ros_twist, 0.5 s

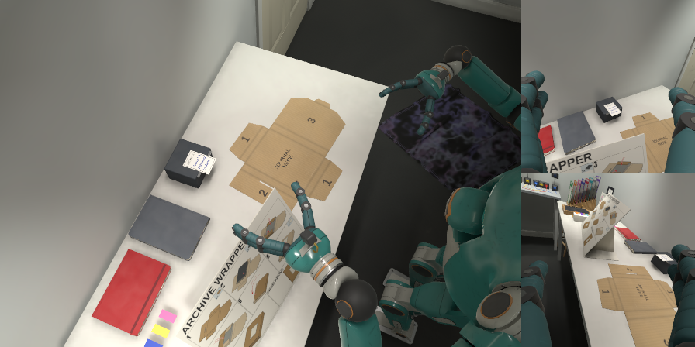R 391 -214 266, 29 95 -13, 92 -24 32, 126, tips 0 -75 146, 12 74 147, -12 74 147. L 539 293 465, 93 -35 -12, -36 -93 -3, 126, tips 0 75 145, 12 -74 147, -12 -74 147. Base. Camera 396 553 1239, 23 -37 -90, -87 -49 -2

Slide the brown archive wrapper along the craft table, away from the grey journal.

right_twist: {linear: {x: 0.000, y: 0.000, z: 0.000}, angular: {x: 0.00, y: 0.00, z: 0.00}}
right_gripper: {position: 0.126}
right_thumb: {thumb_x: 0.000, thumb_y: 0.000, thumb_z: 0.000}
right_index: {index_x: 0.000, index_y: 0.000, index_z: 0.000}
right_middle: {middle_x: 0.000, middle_y: 0.000, middle_z: 0.000}
left_twist: {linear: {x: 0.000, y: 0.000, z: 0.000}, angular: {x: 0.00, y: 0.00, z: 0.00}}
left_gripper: {position: 0.126}
left_thumb: {thumb_x: 0.000, thumb_y: 0.000, thumb_z: 0.000}
left_index: {index_x: 0.000, index_y: 0.000, index_z: 0.000}
left_middle: {middle_x: 0.000, middle_y: 0.000, middle_z: 0.000}
cmd_vel: {linear: {x: 0.089, y: 0.083}, angular: {z: 0.020}}
